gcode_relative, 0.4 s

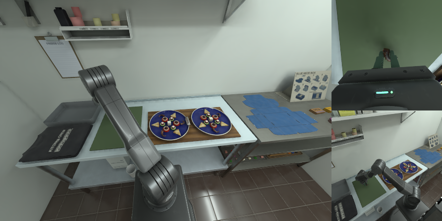R 594 310 51, 0 0 -100, 38 -92 0, 18. Base. Head -7 42. Camera -85 -8 718, 74 -9 -67, -12 -99 0

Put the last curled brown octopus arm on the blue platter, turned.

G91 G1 X-0.9 Y-49.6 Z39.7 A-0.1 B0.0 C-3.9 S16.5
